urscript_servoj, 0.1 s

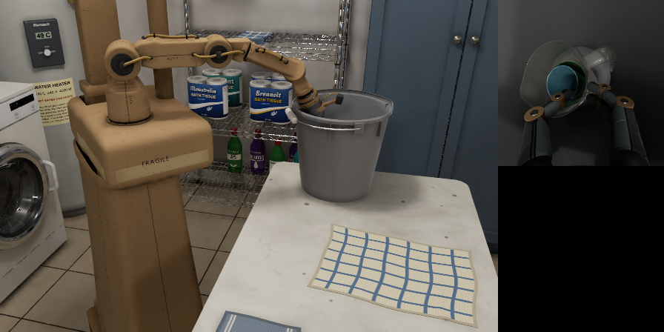R joints -72 80 35 -16 43 103, 237 513 169, 19 43 -88, 79 -60 -12, 18, tips 0 -19 122, 10 14 122, -10 14 123. Torso joints 522. Camera 1192 -298 693, -78 45 -44, 50 86 -1
servoj([-1.2570, 1.3988, 0.6053, -0.2813, 0.7575, 1.7967])
rq_move(211)
set_thumb([0.000, -0.019, 0.122])
set_index([0.010, 0.014, 0.122])
set_middle([-0.010, 0.014, 0.123])
set_torso([0.522])

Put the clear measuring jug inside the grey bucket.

rq_move(159)
set_thumb([0.000, -0.026, 0.122])
set_index([0.010, 0.034, 0.121])
set_middle([-0.010, 0.024, 0.123])
